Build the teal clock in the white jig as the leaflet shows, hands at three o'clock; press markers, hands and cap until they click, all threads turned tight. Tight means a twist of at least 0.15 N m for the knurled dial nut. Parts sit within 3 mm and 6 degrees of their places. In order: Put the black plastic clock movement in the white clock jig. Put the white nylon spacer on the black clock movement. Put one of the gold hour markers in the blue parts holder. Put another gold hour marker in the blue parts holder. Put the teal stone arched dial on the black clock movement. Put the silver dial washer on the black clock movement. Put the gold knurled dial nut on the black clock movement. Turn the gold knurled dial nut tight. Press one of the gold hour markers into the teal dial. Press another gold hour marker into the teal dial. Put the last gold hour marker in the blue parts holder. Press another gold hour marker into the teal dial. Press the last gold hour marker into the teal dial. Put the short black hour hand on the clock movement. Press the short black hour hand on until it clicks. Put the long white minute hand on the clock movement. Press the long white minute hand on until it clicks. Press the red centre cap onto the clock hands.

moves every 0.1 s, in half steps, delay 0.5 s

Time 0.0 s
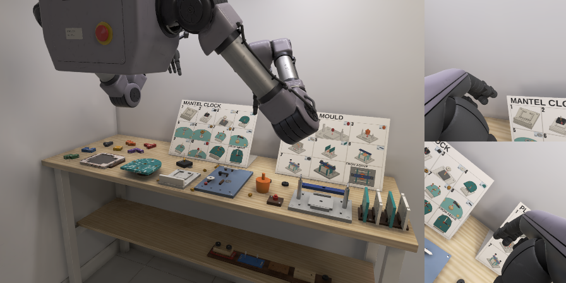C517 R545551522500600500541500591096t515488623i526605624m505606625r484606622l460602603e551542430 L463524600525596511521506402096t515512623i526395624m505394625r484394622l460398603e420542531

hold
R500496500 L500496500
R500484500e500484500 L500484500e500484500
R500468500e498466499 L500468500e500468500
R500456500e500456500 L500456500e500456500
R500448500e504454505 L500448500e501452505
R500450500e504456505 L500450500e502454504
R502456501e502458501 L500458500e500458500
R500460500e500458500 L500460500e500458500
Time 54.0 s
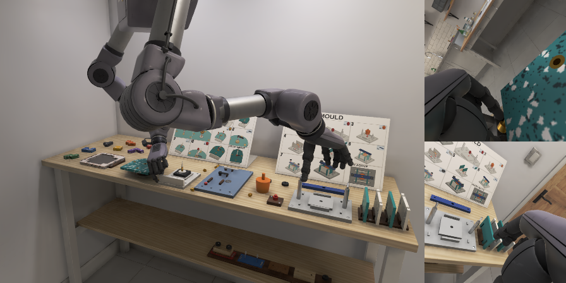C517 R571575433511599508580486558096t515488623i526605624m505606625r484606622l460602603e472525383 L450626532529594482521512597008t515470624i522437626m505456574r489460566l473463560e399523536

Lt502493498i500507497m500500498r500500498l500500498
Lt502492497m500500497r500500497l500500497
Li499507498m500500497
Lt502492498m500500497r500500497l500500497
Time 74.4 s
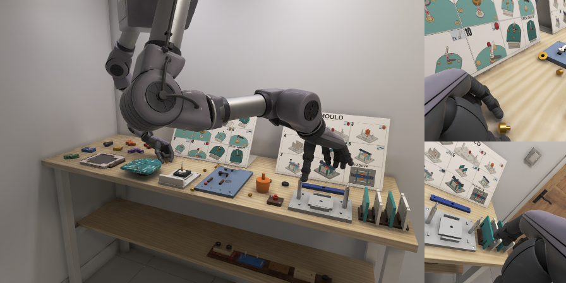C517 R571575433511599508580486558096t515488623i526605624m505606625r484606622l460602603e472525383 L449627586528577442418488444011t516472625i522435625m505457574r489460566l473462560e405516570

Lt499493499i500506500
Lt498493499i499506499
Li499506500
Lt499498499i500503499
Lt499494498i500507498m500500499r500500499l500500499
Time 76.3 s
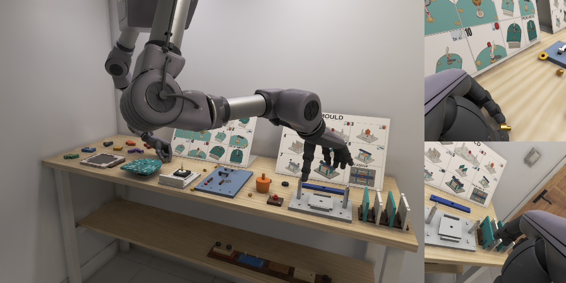C517 R571575433511599508580486558096t515488623i526605624m505606625r484606622l460602603e472525383 L449626586528577442418488444001t514465625i521443626m505456566r488459558l473461554e403515570

L535490458519522481500m500500503l500501502
L535490458520524482500
L535490458520524482500
L535490458520524482500
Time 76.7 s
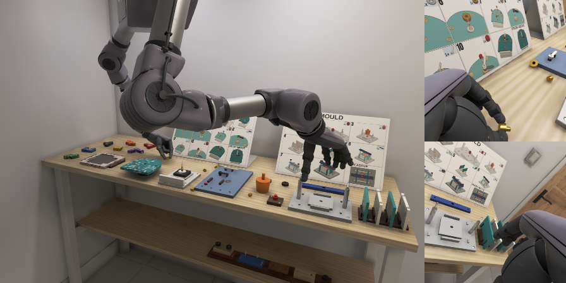C517 R571575433511599508580486558096t515488623i526605624m505606625r484606622l460602603e472525383 L452621582528579446413496450002t515466625i521442626m505456565r488458557l472460552e398510570

L535490458520524482500
L536490456520526482500
L535490458520526482500
L535490458518524483500
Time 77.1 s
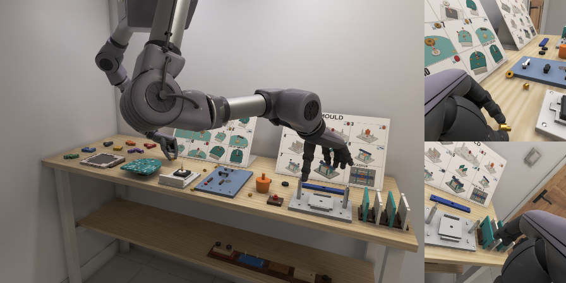C517 R571575433511599508580486558096t515488623i526605624m505606625r484606622l460602603e472525383 L460619574530583453407515467002t516466625i521442626m505456568r488458559l473461554e397512567

L533490457518524483500
L535490458520524482500
L535490458520524482500
L535490458520524482500
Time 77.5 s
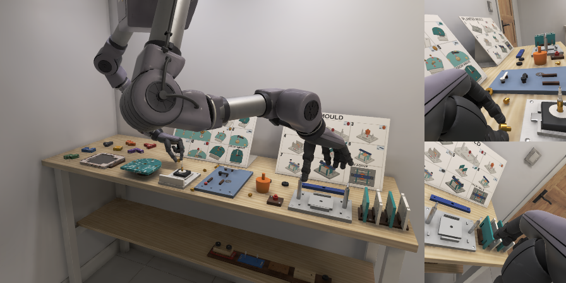C517 R571575433511599508580486558096t515488623i526605624m505606625r484606622l460602603e472525383 L468617565533586460406531488002t516466625i521442626m505456568r488458559l473461554e396514563

L535490458520524482500
L535492458520524482500
L534492460520524482500
L535492458520524482500
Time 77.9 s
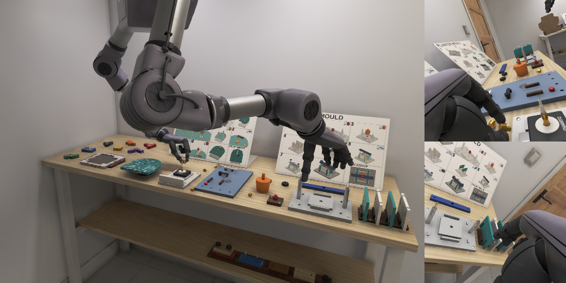C517 R571575433511599508580486558096t515488623i526605624m505606625r484606622l460602603e472525383 L475615556538586467411544510002t516466625i521442626m505456568r488458559l473461554e397516558

L535492458519524484500
L534494460519524484500
L534494460520526482500
L533492457520526482500
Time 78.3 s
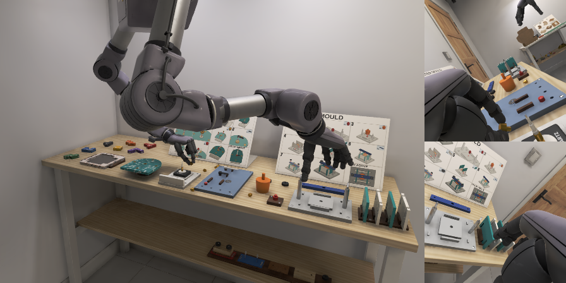C517 R571575433511599508580486558096t515488623i526605624m505606625r484606622l460602603e472525383 L483613547545585473421552533002t516466625i521442626m505456568r488458559l473461554e399520553

L535492458520524482500
L535494458519524484500
L534492460519524484500
L534492460522524483500
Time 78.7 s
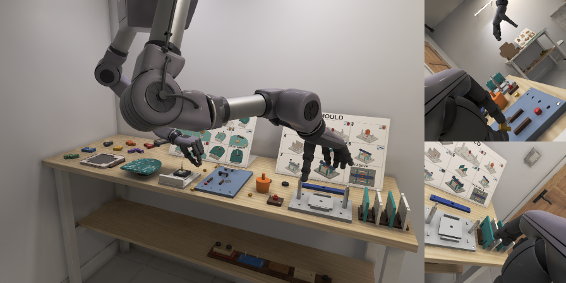C517 R571575433511599508580486558096t515488623i526605624m505606625r484606622l460602603e472525383 L490611538551583477437555555002t516466625i521442626m505456568r488458559l473461554e402524546

L534494460522524483500
L535494458520524482500
L535494458519524484500
L535494458520526482500
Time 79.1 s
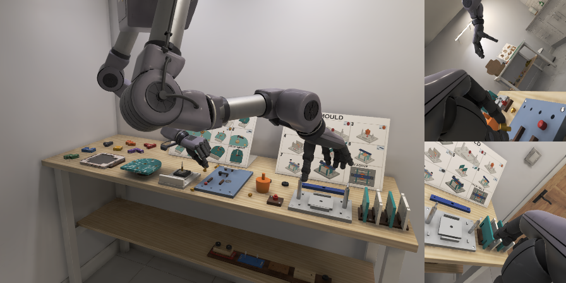C517 R571575433511599508580486558096t515488623i526605624m505606625r484606622l460602603e472525383 L498609529558579479456552573002t516466625i521442626m505456568r488458559l473461554e407528538

L535496458520526482500
L533510461519524484500
L535528461519524484500
L533542464519522484500
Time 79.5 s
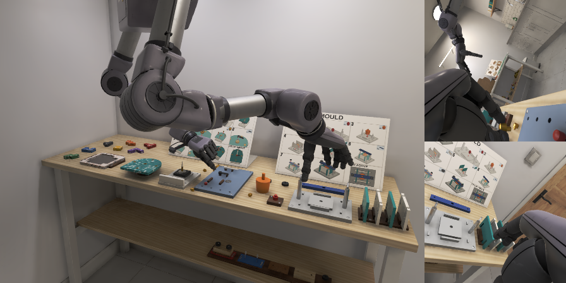C517 R571575433511599508580486558096t515488623i526605624m505606625r484606622l460602603e472525383 L506608520565574480476544587002t516466625i521442626m505456568r488458559l473461554e413531529

L528548468517518487500
L519546476512514491500t502493498i499507497r500501500
L511540486508510495500t502492498i499508497m500500499l500500499
L504528493504504498500t503491497i499508497m500500498r500500499
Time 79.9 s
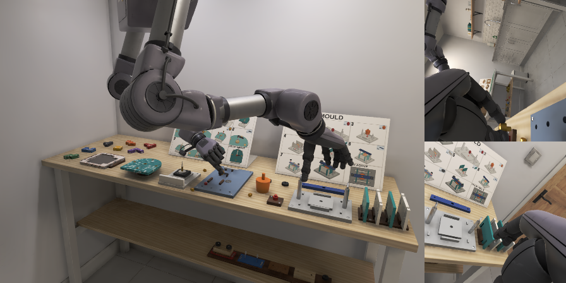C517 R571575433512599508580486558096t515488623i526605624m505606625r484606622l460602603e472525383 L514611510571567478501530595002t516466625i521442626m505456568r488458559l473461554e423534521

L501514498t502490497i499509497m500500497r500499498l500499498
Lt502491497i499508497
Lt501494498i499506498m500500499
Li499505498m500500501r500500501l500500501
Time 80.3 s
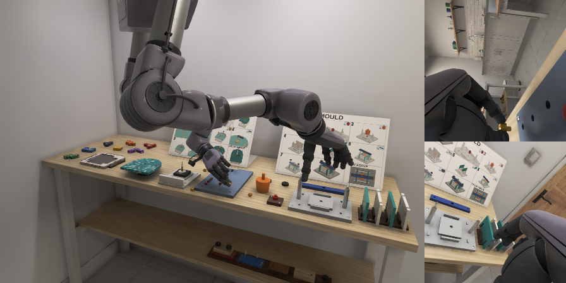C517 R571575433512599508580486558096t515488623i526605624m505606625r484606622l460602603e472525383 L518619506573564477511522597002t516466625i521443626m505456568r488459560l473461554e434536520

L500502500m500500502r500501502
L500506500499500502500l500501502
L500508500496500502500
L498508499
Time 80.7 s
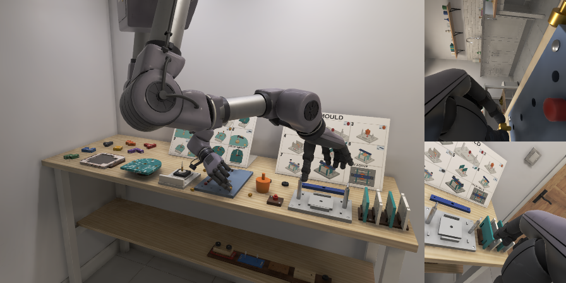C517 R571575433511599508580486558096t515488623i526605624m505606625r484606622l460602603e472525383 L518621506574564477512522597002t516466625i521443626m505456565r488458558l472460552e435537520

L498506499
hold
hold
Lt501495499m500500501r500500501
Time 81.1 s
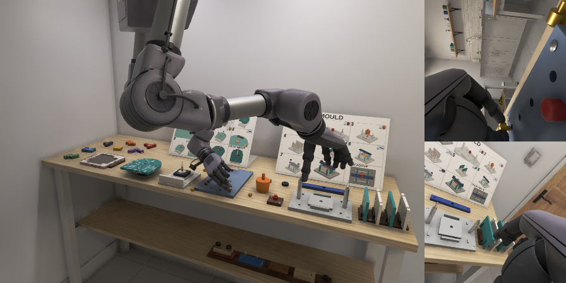C517 R571575433511599508580486558096t515488623i526605624m505606625r484606622l460602603e472525383 L518622506573564476511523597002t516466624i521442626m505456567r488459560l473461554e436537521

hold
Lt501497499i500503499
Lt500499500i500499500m500500499r500500499
Lt500501500m500500499r500500499
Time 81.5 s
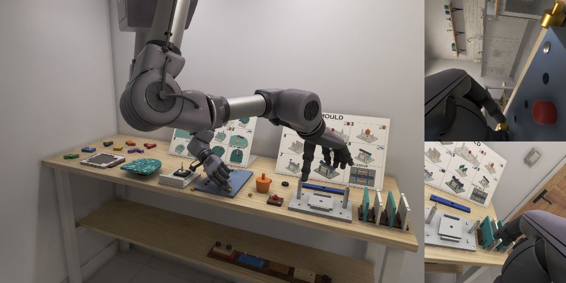C517 R571575433511599508580486558096t515488623i526605624m505606625r484606622l460602603e472525383 L518623505573564476511523597002t516465624i521442626m505456567r488459560l473461554e437537521

hold
Lt500502500i500499500
hold
Lt501506500i501495500
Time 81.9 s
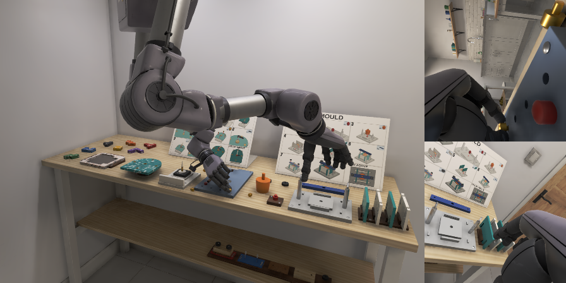C517 R571575433511599508580486558096t515488623i526605624m505606625r484606622l460602603e472525383 L518623505573564476511523597002t516466624i521441626m505456567r488459560l473461554e437537521

Lt500508500i500494500m500501504r500501503l500501502
Lt500509500i500496500m500501505r500501505l500501504
Lm500500506r500501505
Lt500506500l500500503
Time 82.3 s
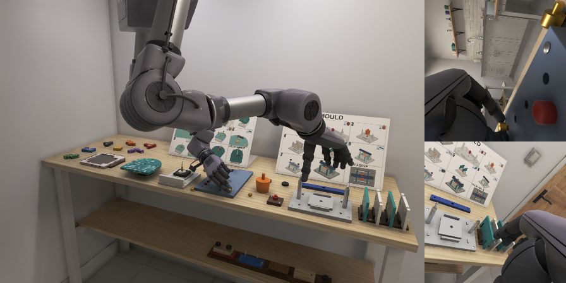C517 R571575433511599508580486558096t515488623i526605624m505606625r484606622l460602603e472525383 L518623505573564476511523597004t516467624i522440626m505456567r488459560l473461554e437537521

Lr500500502
Lm500500501
Lt501503501m500500501
Lt501502501
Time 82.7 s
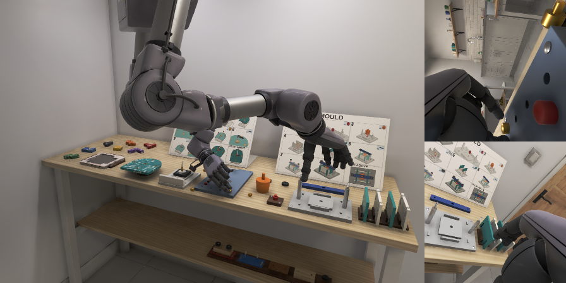C517 R571575433511599508580486558096t515488623i526605624m505606625r484606622l460602603e472525383 L518623505573564476511523597012t515473624i522435626m505457571r489460564l473462558e437537521

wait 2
L502484501t501501501
L501468503t501502501i500499499
L497464505493494503500t500499500
L493466512486486508500t500497500i500499500
L490470520481480512500
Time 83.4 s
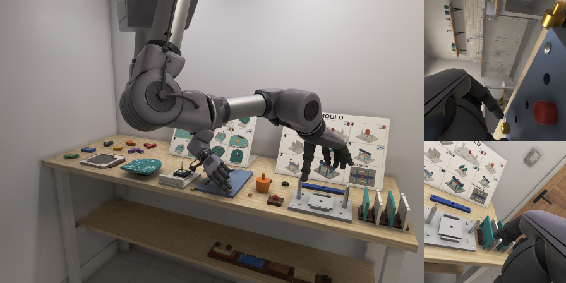C517 R571575433511599508580486558096t515488623i526605624m505606625r484606622l460602603e472525383 L518623505573564476511523597014t514475624i522435626m505456574r489460566l473462559e436537521

L489474526478476513500
L488480528478474513500
L489482526476472513500
L487490525476474513500
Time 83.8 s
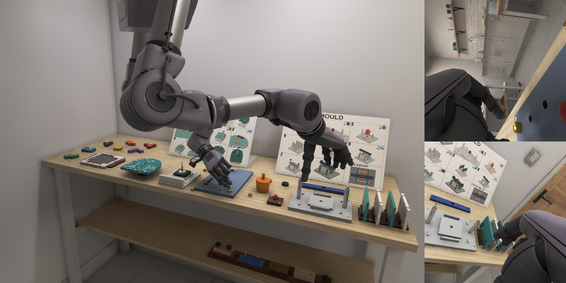C517 R571575433511599508580486558096t515488623i526605624m505606625r484606622l460602603e472525383 L517617506572565476508526596016t515476625i522434625m505456574r489460566l473462559e431536520

L487496525477474514500
L486502527477474514500
L488504528477472514500
L488504528477472514500
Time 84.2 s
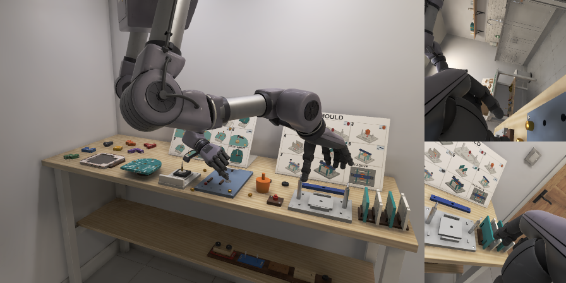C517 R571575433511599508580486558096t515488623i526605624m505606625r484606622l460602603e472525383 L515612512569569478488541590013t515473625i522434626m505456574r489460566l473462559e423534524

L487504525477474514500
L487504525476474513500
L488504528476474513500
L488502528477474514500
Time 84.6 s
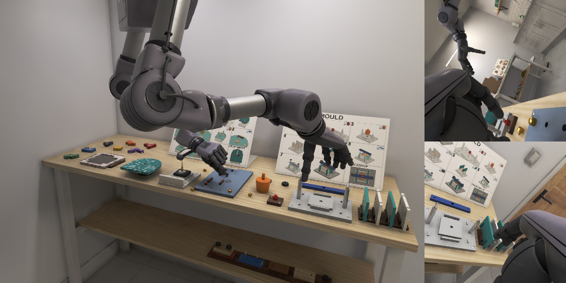C517 R571575433511599508580486558096t515488623i526605624m505606625r484606622l460602603e472525383 L512611518566572479466553577013t515473625i522434626m505456574r489460566l473462559e419533528

L489502526477474514500
L487504525478474513500
L487504525478474513500
L488504528477474514500
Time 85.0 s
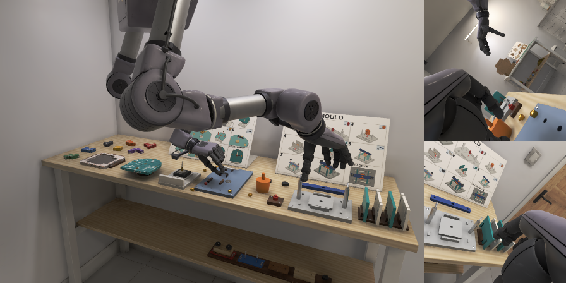C517 R571575433511599508580486558096t515488623i526605624m505606625r484606622l460602603e472525383 L509612523562576479446561558013t515473625i522434626m505456574r489460566l473462559e415532532

L489504526477474514500
L489504526477472514500
L486504527477472514500
L489504526477474514500
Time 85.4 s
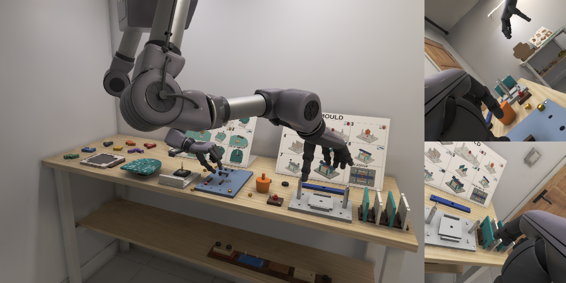C517 R571575433511599508580486558096t515488623i526605624m505606625r484606622l460602603e472525383 L506613530557579477428562532013t515473625i522434626m505456574r489460566l473462559e411530535

L489504526477474514500
L488504528477474514500
L488506528477474514500
L488506528477474514500
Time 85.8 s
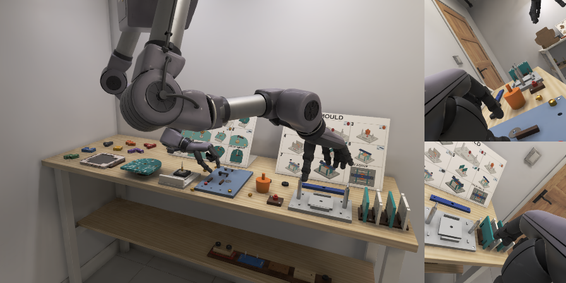C517 R571575433511599508580486558096t515488623i526605624m505606625r484606622l460602603e472525383 L504614535553581474418556506013t515473625i522434626m505456574r489460566l473462559e408529537

L486506527477474514500
L486506527479474515500
L488504528479472515500
L489504526477472514500
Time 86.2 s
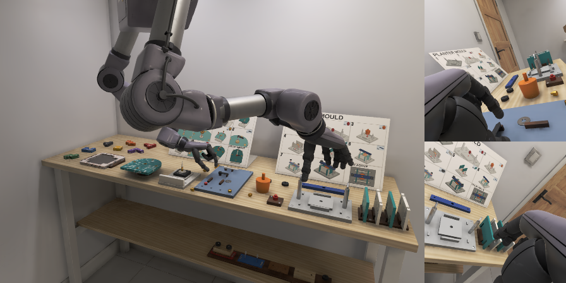C517 R571575433511599508580486558096t515488623i526605624m505606625r484606622l460602603e472525383 L501615540550581470413547484013t515473625i522434626m505456574r489460566l473462559e406527538

L486508527477474514500
L488508528477474514500
L489506526476472516500
L489506526476472516500
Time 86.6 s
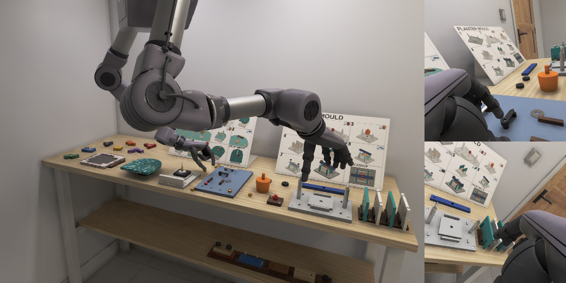C517 R571575433511599508580486558096t515488623i526605624m505606625r484606622l460602603e472525383 L498616546547581466414533460013t515473625i522434626m505456574r489460566l473462559e403525538

L488508528479472515500
L489512526480474514500
L489516522481478512500
L492518516487482511500
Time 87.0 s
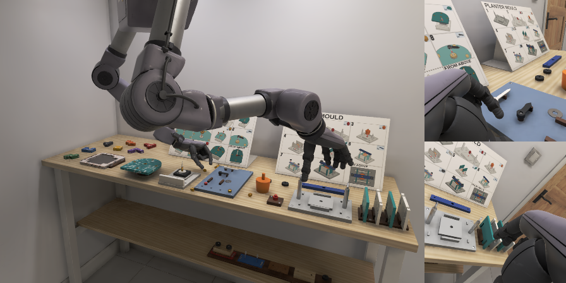C517 R571575433511599508580486558096t515488623i526605624m505606625r484606622l460602603e472525383 L496618552546580461421515440013t515473625i522434626m505456574r489460566l473462559e402525535

L493516512490486508500
L497508505
L498504503499498502500
hold
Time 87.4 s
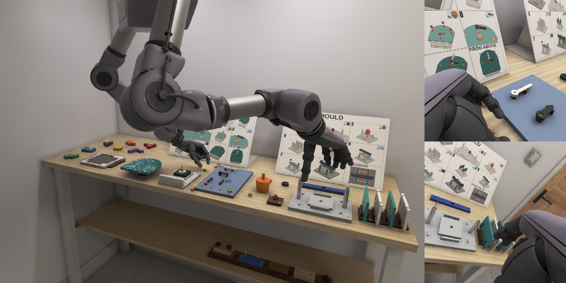C517 R571575433511599508580486558096t515488623i526605624m505606625r484606622l460602603e472525383 L493619557545577456434496425013t515473625i522434626m505456574r489460566l473462559e404526531

hold
L503510507
L507520511499498502500
L507520511
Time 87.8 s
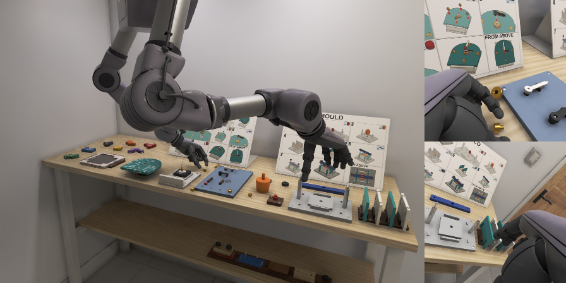C517 R571575433511599508580486558096t515488623i526605624m505606625r484606622l460602603e472525383 L492622560546577455440488421013t515473625i522434626m505456574r489460566l473462559e405527530

L505518508500498500500
L500516504
L501514503
L500510500
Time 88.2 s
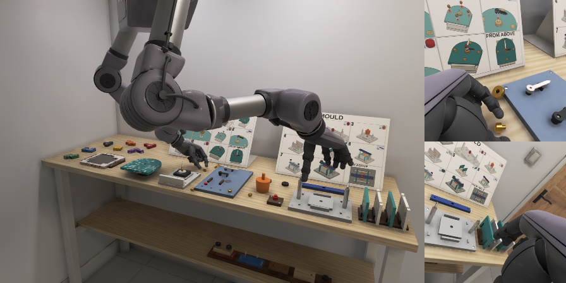C517 R571575433511599508580486558096t515488623i526605624m505606625r484606622l460602603e472525383 L493624561545577455441488420013t515473625i522434626m505456574r489460566l473462559e407528532

hold
Lt499499499i500499500
Lt499497499i500502500
Lt499494500i499505500
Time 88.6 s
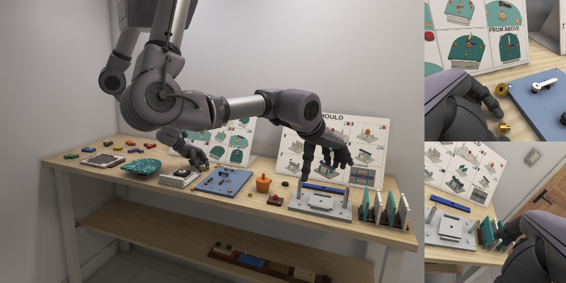C517 R571575433511599508580486558096t515488623i526605624m505606625r484606622l460602603e472525383 L493627562546577455442488420013t515473625i522434626m505456574r489460566l473462559e409529533

hold
Li500506500
Lt499493500i499506500
Lt499493499i500506500
Lt499492499i500506500
Lt498491499
